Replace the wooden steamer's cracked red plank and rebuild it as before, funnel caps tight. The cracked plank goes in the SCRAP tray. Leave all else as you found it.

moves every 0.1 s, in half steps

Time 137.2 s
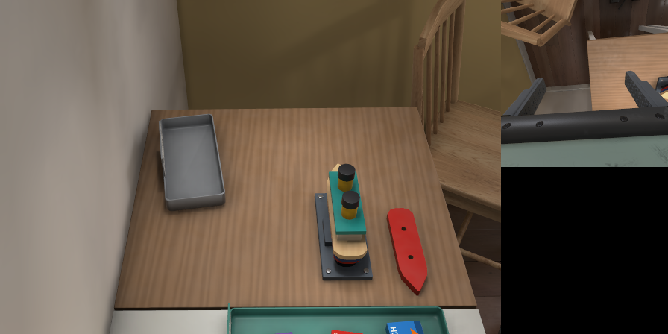C544 R596660542500600500499500400110e665595484

hold
B505500500
B518500500
B533500500
B542500500
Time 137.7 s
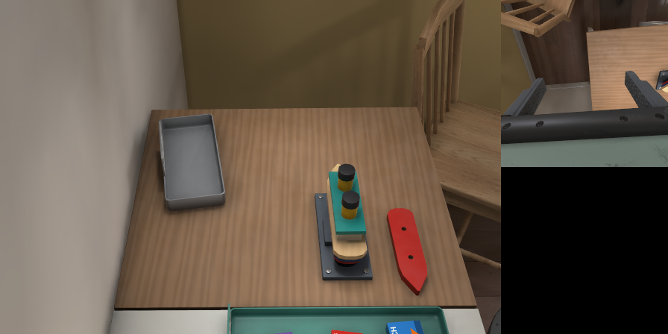C544 R586660542500600500499500400110e658595484

B541500500
B531500500
B515500500
hold
hold
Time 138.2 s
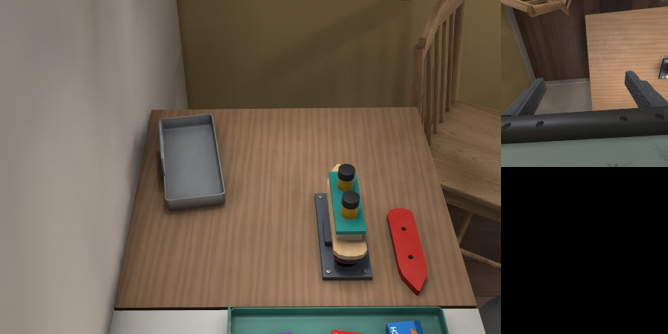C544 R575660542500600500499500400110e644595484

hold
hold
hold
hold
R494506479500518500460
R486512454500538500460
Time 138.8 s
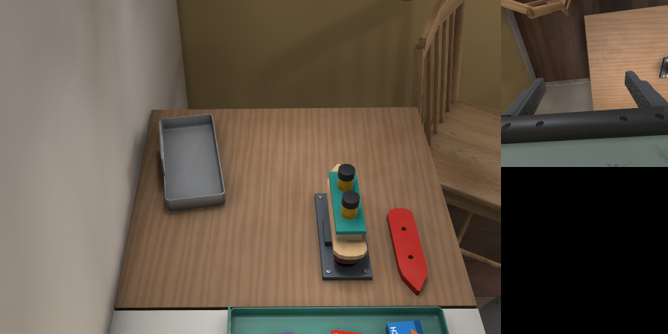C544 R575660542500600500497500400110e644595483

R475518427500556500460
R471524410500572500469
R470526402500580500500
R469526401500582500500
R469526401500582500500
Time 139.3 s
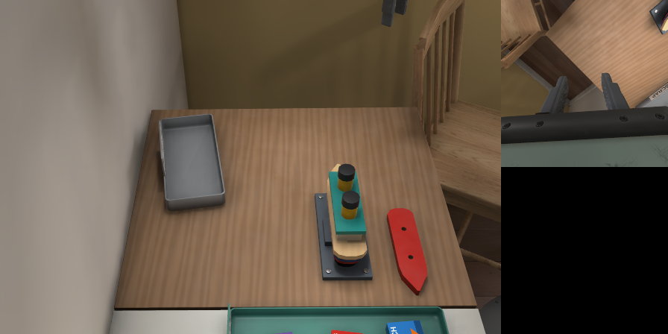C544 R567667517500600500433500425046e644591471

R469528401500582500500
R469526401500582500500
R469526401499582502500
R469526401499582502500
R469526401500582500500
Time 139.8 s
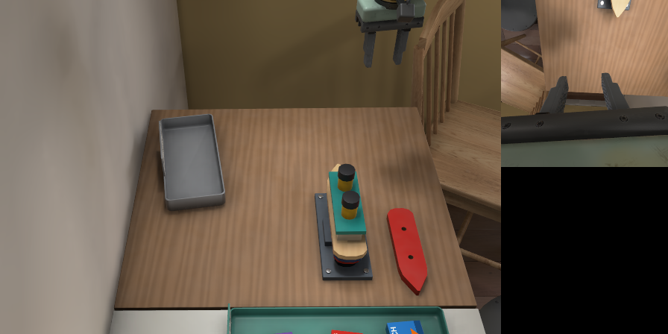C544 R559674489500600500400500493046e641591462

R469528401500582500500
R469528401500582500500
R469526401499582502500
R467526399499582502500
R469526401500582500500
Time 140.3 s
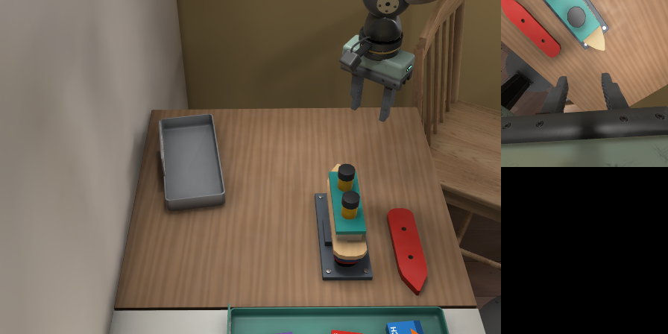C544 R550682462500600500424500565046e635593452

R469528401500582500500
R469526403500582500500
R472524409499578502500
R478522430500558500500e480520446
R486516452500540500500e487524422
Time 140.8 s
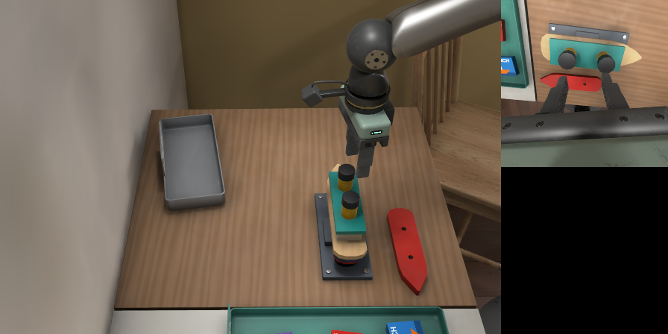C544 R542689437501600500484500599046e627599438

R489506470499526502500e496520424
R496500486e499510460
hold
hold
hold
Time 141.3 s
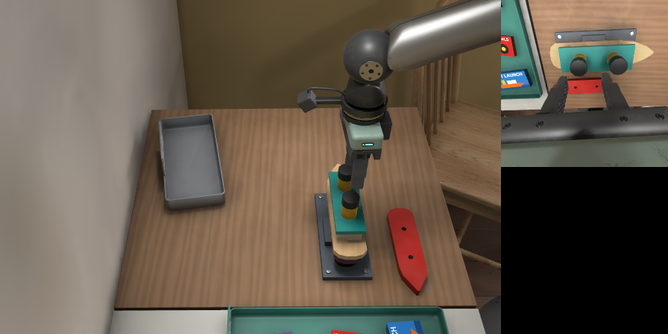C544 R541689433500600500496500600046e626601428

R500516494500498500500e495508488
R497534487e489514475
R497550485501498498500e484518476
R498554493e484520476
R500548497500498500500e488520474
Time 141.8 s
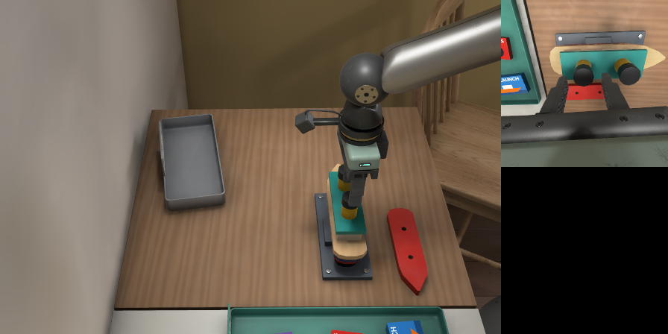C544 R540699431501600500495500600046e623605423

R500534497
R500516500
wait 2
R500500500
hold
R500500500500500500460
R500500500500500500460
R500500500500500500460
hold
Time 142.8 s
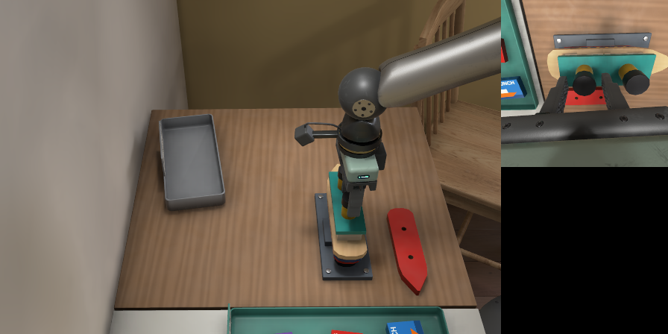C544 R540704431500600500494500600046e622607421

hold
hold
R500500500500500500469
hold
R500500500500492500500
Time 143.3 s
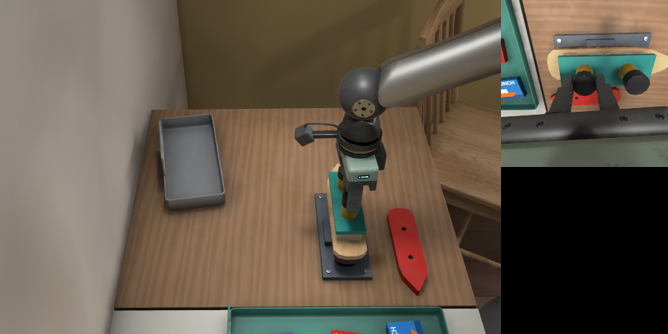C544 R540704431500600500494500600030e622607421

R500500500500480500500
R500500500500452500500
R500500500500414500500
R500500500500388500500
R500500500500382500500
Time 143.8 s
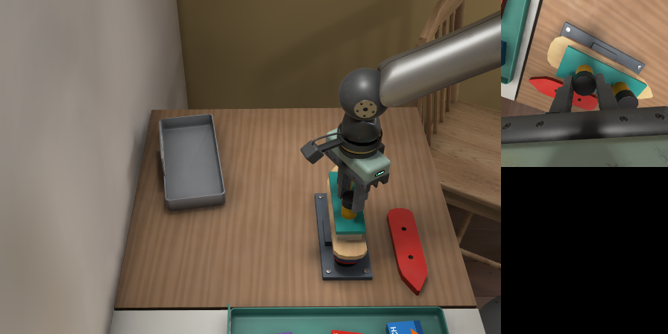C544 R540704431500600500439500579030e621605426

R500500500499382502500
R500498500499382502500
R500498500500382500500
R500498500500382500500
R500498500500382500500
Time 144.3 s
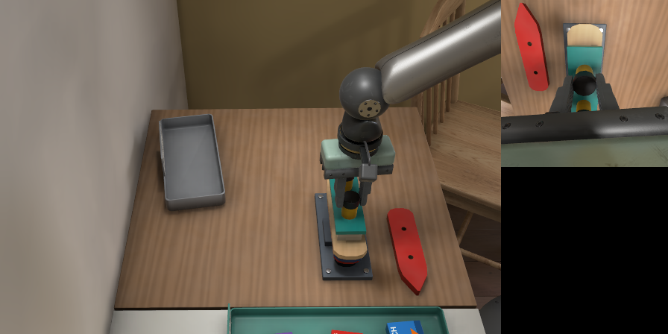C544 R540704431500600500402500479030e621603435

R500498500500382500500
R500498500500382500500
R500498500500382500500
R500498500500382500500
R500498500500382500500
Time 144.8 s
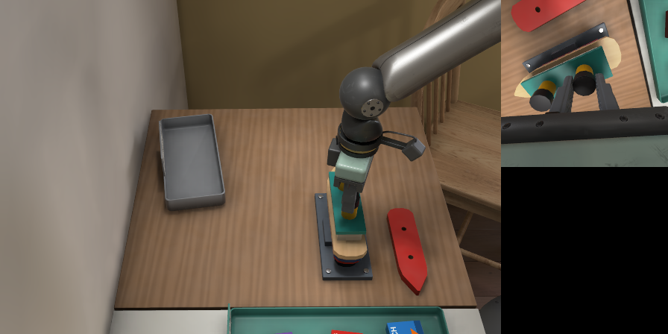C544 R540704431500600500477500403030e620603443

R500498500500382500500
R500498500500382500500
R500498500500382500500
R500498500500382500500
R500498500500382500500
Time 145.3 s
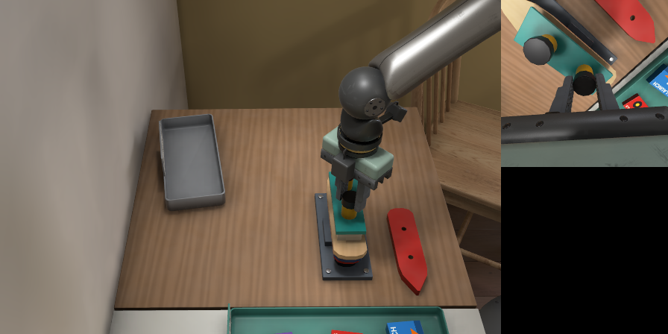C544 R540704431500600500578500437030e618604451

R500498500500382500500
R500498500500382500500
R500498500500382500500
R500498500500384500500
R500498500500382500500
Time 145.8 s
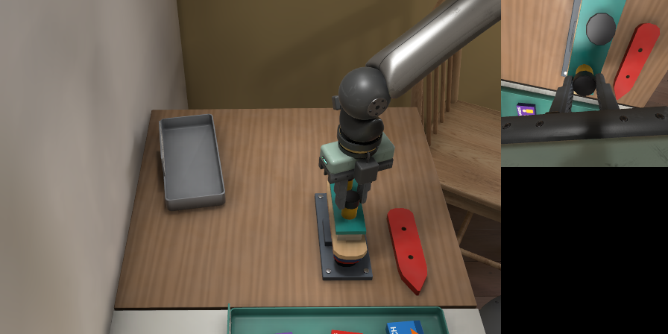C544 R540704431500600500591500543030e617606459

R500498500500382500500
R500498500500382500500
R500498500500382500500
R500498500500382500500
R500498500500408500500
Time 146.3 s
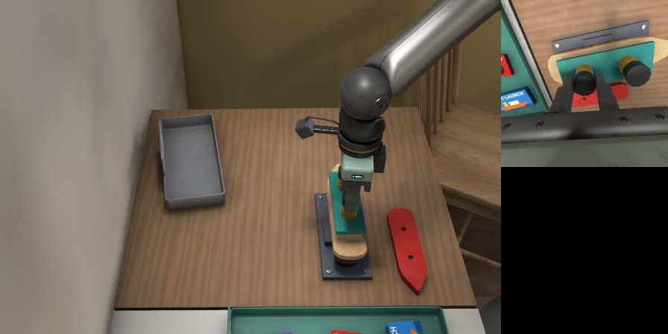C544 R540704431500600500501500600030e614609468

R500498500500456500500
hold
hold
R500498500500514500510
R500498500500534500508
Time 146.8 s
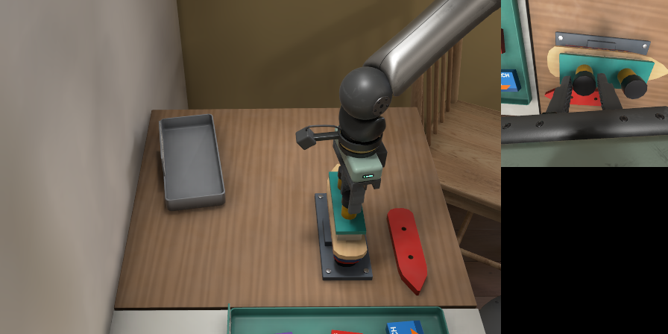C544 R540703431500600500485500599040e614610470

R501500498500566500500
R500500500500594500500
R500500500500606500500
R500500500500610500500
R500500500500610500500
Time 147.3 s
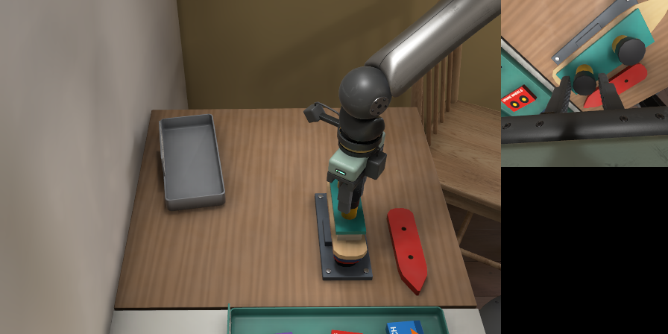C544 R540703431500600500564500577038e616606462

R500500500500610500500
R502500501500610500500
R502500501500610500500
R500500500500610500500
R498500499500610500500
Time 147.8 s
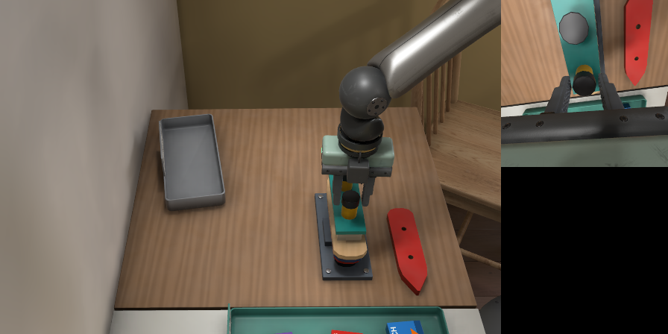C544 R540703431500600500598500482038e618604454

R500500500500610500500
R500500500500610500500
R500500500500610500500
R500500500500608500500
R500500500500608500500
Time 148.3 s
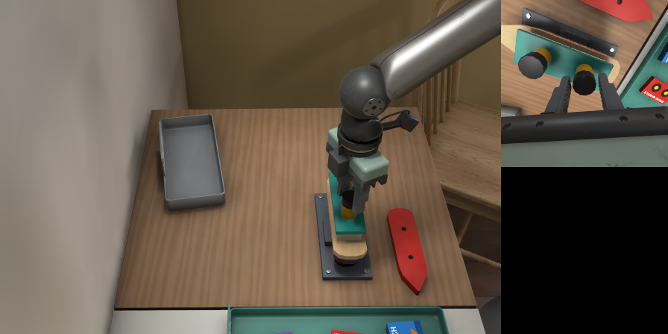C544 R540703431500600500534500406038e619603446

R500500500500610500500
R500500500500610500500
R500500500500610500500
R500500500500610500500
R500500500500610500500
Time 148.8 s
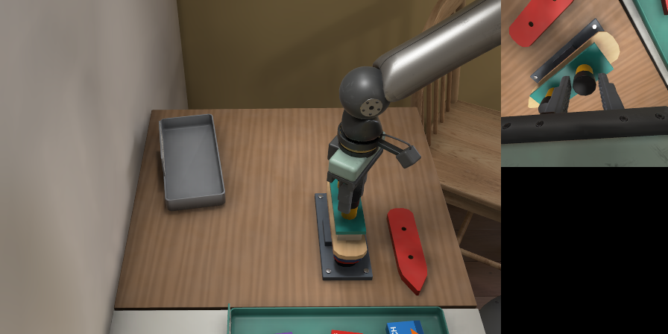C544 R540703431500600500436500424038e620603439

R500500500500610500500
R500500500500610500500
R500500500500610500500
R500500500500610500500
R500500500500610500500
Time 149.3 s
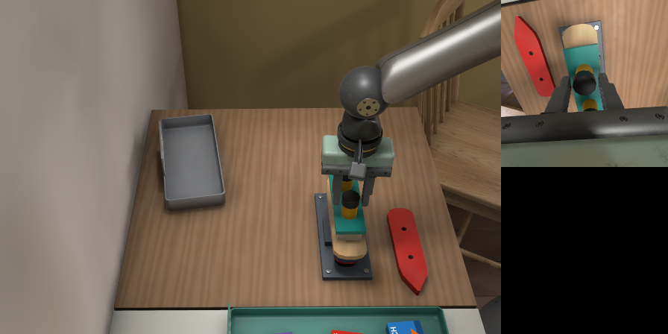C544 R540703431500600500402500518038e621604431

R500500500500610500500
R500500500500610500500
R500500500500610500500
R500502500500608500500
R500502500500602500500
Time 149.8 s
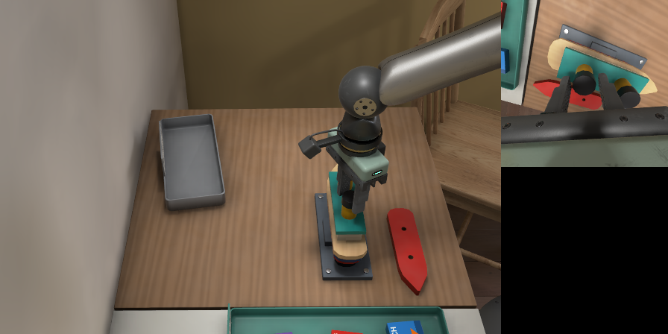C544 R540703431500600500466500594038e622606423

R500500500502564501500
hold
R500500500500502500500
hold
R500500500500498500462
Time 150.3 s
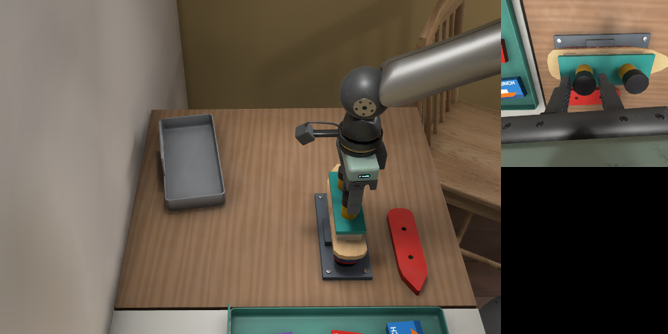C544 R540703431500600500494500600038e622607420

R500500500500486500500
R500500500500468500500
R500500500500432500500
R500500500500400500500
R500500500500386500500
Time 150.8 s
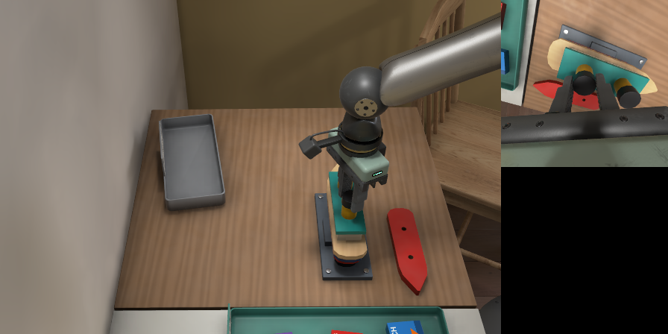C544 R540703431500600500457500590030e622606424

R500500500500382500500
R500500500500380500500
R500500500500382500500
R500500500500382500500
R500500500500382500500
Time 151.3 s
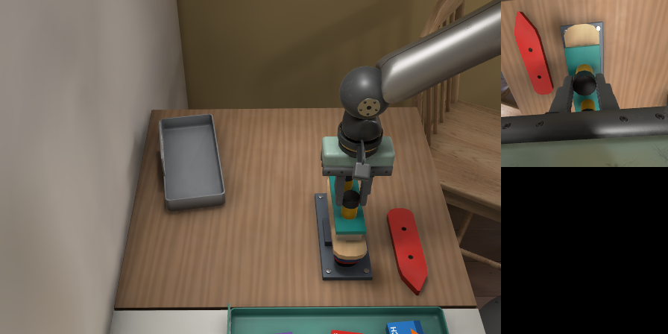C544 R540703431500600500401500490030e621604433

R500500500500382500500
R500500500500382500500
R500500500500382500500
R500500500500382500500
R500500500500382500500
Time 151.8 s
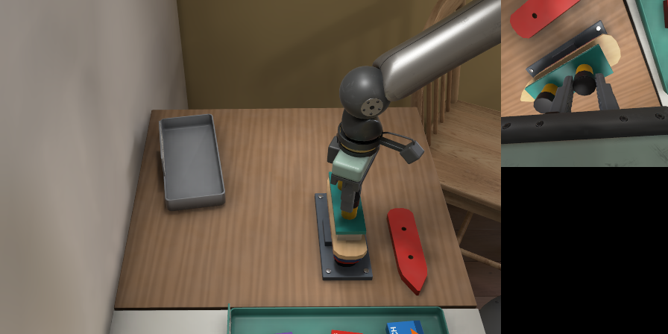C544 R540703431500600500466500406030e620603441

R500500500500382500500
R500500500500382500500
R500500500500384500500
R500500500500382500500
R500500500500382500500
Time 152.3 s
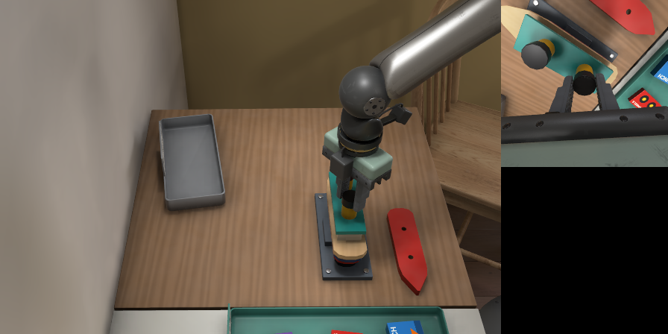C544 R540703431500600500570500429030e619603450

R500500500500382500500
R500500500500382500500
R500500500500382500500
R500500500500382500500
R500500500500382500500
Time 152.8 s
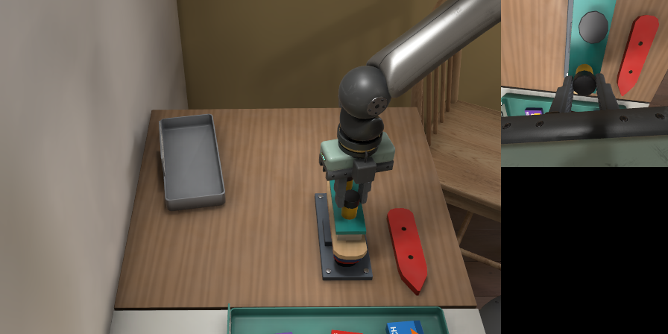C544 R540703431500600500595500532030e617605458

R500500500500382500500
R500500500500382500500e491514539
R500500500500382500500
R500500500500382500500
R500500500500390500500
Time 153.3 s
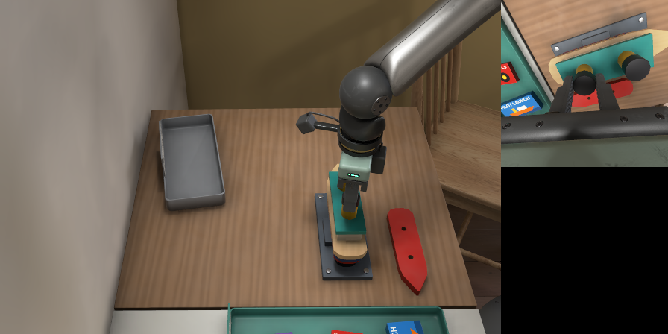C544 R540703431500600500512500599030e615608468

R500500500500432500500
hold
R500500500500496500500
hold
hold
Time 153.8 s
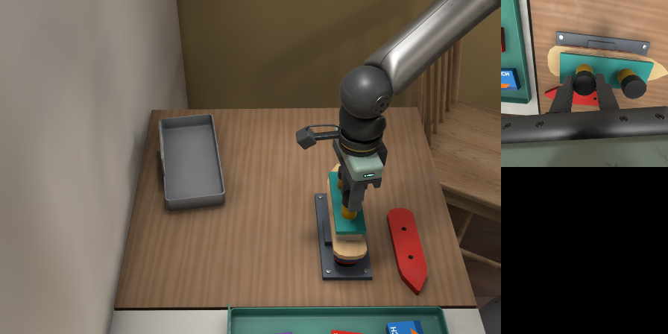C544 R540703431500600500481500598030e614610470

R500500500500514500510
R500500500500534500508
R500498500500566500500
R500498500500594500500
R500500500500606500500
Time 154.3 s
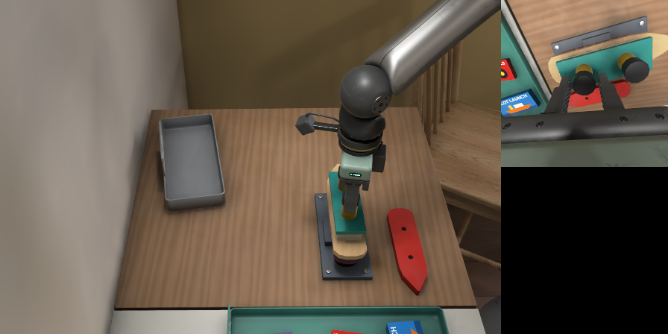C544 R540703431500600500528500596038e615608466

R500500500500610500500
R500500500500610500500
R500500500500610500500
R500500500500610500500
R501500498500610500500
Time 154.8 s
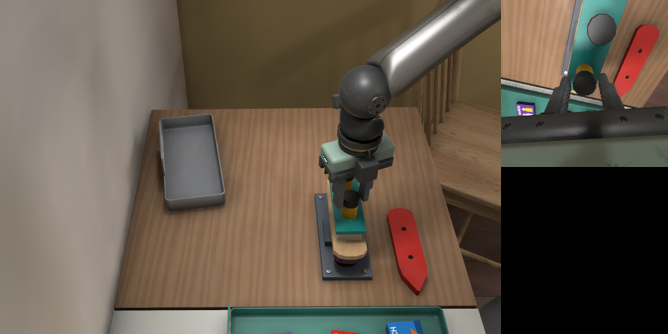C544 R540703431500600500597500524038e617605458

R500500500500610500500
R500500500500610500500
R500500500500610500500
R500500500500610500500
R500500500500610500500
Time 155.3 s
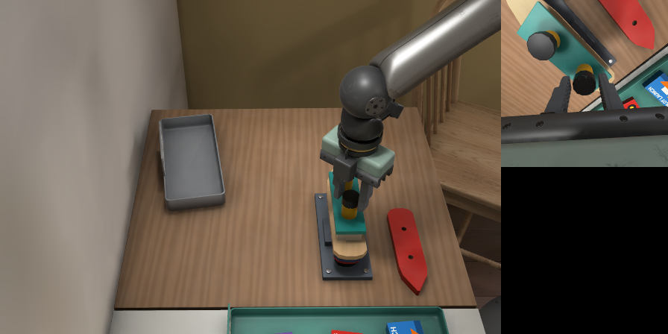C544 R540703431500600500569500428038e619603450

R500500500500608500500
R500500500500608500500
R500500500500610500500
R500500500500610500500
R500500500500610500500
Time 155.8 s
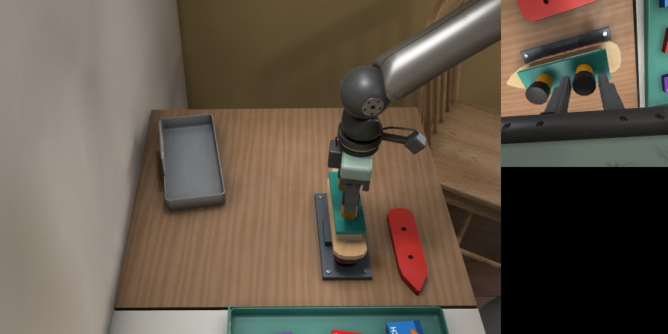C544 R540703431500600500473500404038e620603442

R500500500500610500500
R500500500500610500500
R500500500500610500500
R500500500500610500500
R500500500500610500500
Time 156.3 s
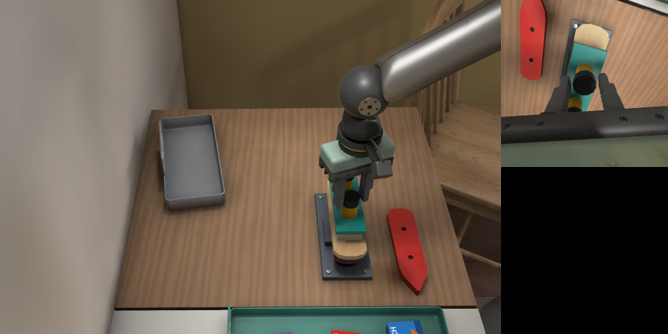C544 R540703431500600500406500466038e621603434

R500500500500610500500
R500502500500610500500
R500502500500610500500
R500500500500610500500
R500500500500610500500
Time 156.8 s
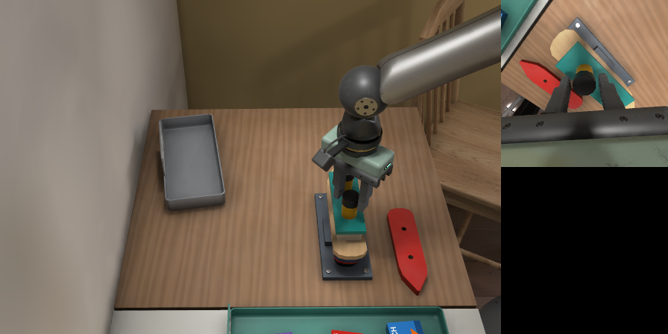C544 R540703431500600500431500572038e622605426

R500500500500610500500
R500500500500602500500
R500500500502562501500
R500500500502522501500
hold
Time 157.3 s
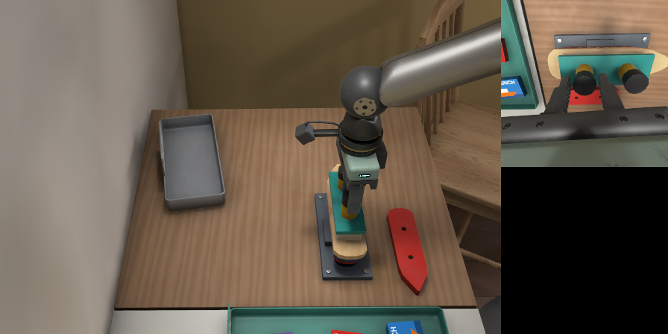C544 R540703431500600500494500600038e622607420

hold
R500500500500486500462
R500500500500466500500
R500500500500432500500
R500500500501400498500
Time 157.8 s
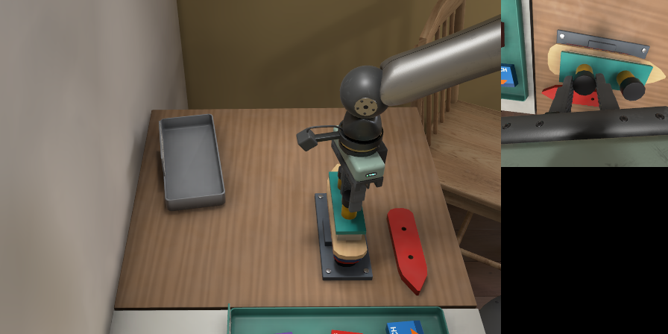C544 R540703431500600500467500594030e622606423

R500500500501384498500
R500500500500382500500
R500500500500382500500
R500500500500382500500
R500500500500382500500
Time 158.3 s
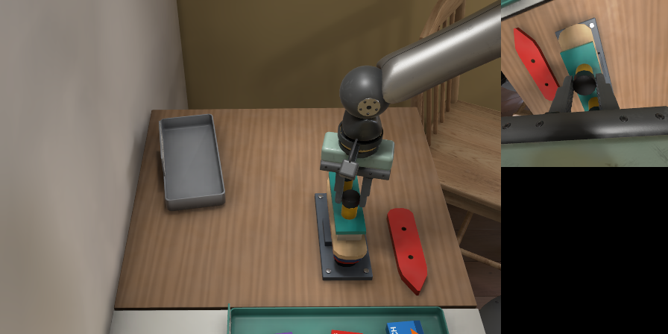C544 R540703431500600501403500523030e622604432

R500500500500382500500
R500500500500382500500
R500500500500382500500
R500500500500382500500
R500500500500382500500
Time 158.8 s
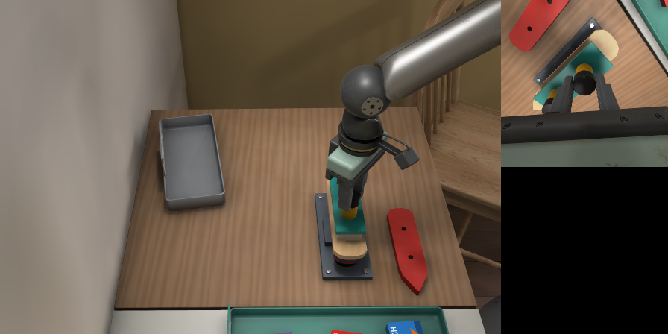C544 R540703431499600500446500416030e621603440

R500500500500382500500
R500500500500382500500
R500500500500382500500
R500500500500382500500
R500500500500382500500
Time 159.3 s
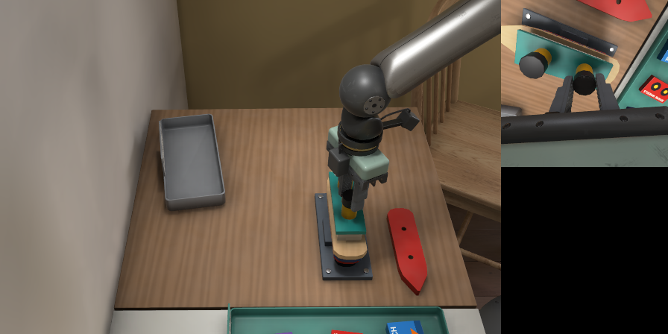C544 R540703431500600499553500415030e619603448

R500500500500382500500
R500500500502382501500
R500500500502382501500
R500500500500382500500
R500500500500382500500
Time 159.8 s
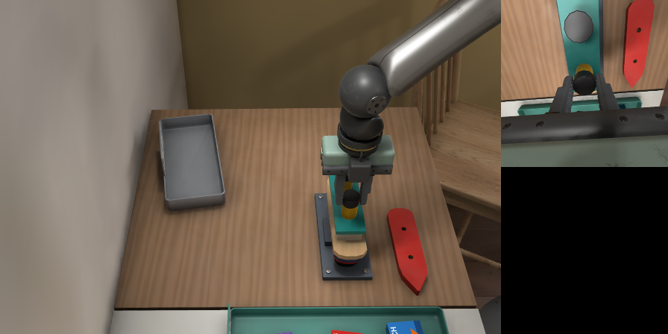C544 R540703431500600500599500511030e617604456

R500500500500382500500
R500500500500382500500
R500500500500382500500
R500500500500382500500
R500500500500382500500
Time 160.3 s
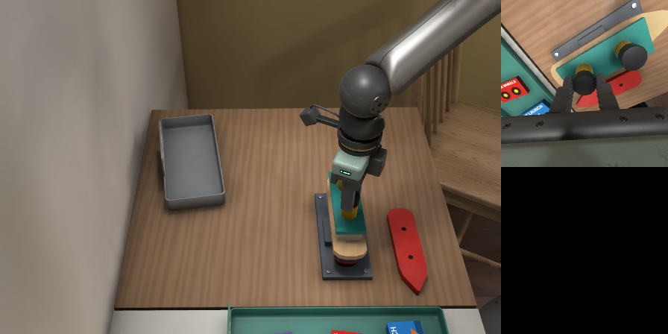C544 R540703431500600500533500594030e616607465

R500500500500392500500e491518539
R500500500500432500500
hold
R500500500500496500500
hold
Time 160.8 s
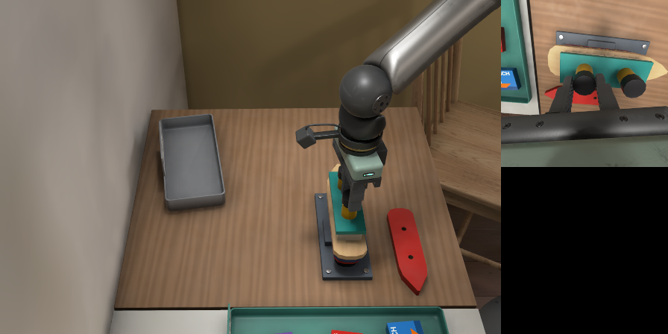C544 R540703431500600500481500598030e614610470

hold
R500500500500514500510
R500500500500534500508
R500500500500566500500
R501500498500596500500
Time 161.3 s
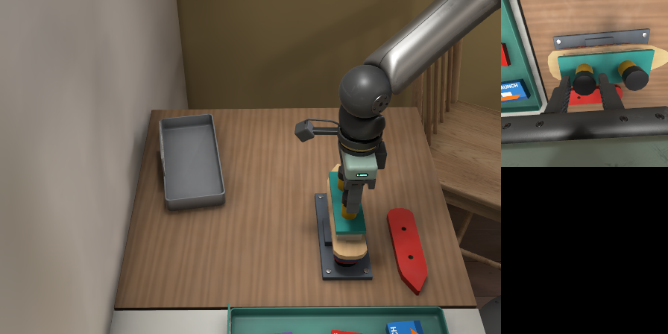C544 R540703431500600500508500600038e615609468

R500500500500610500500
R500500500500612500500
R500500500500614500500
R500500500500614500500
R500500500500612500500
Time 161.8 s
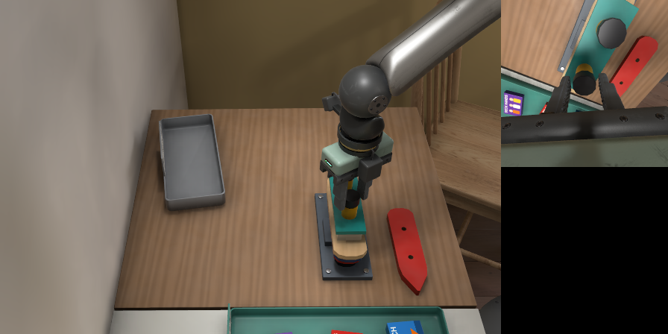C544 R540703431500600500586500550038e617605459

R500500500500612500500
R500500500500614500500
R500498500500614500500
R500500500500612500500
R500500500500612500500
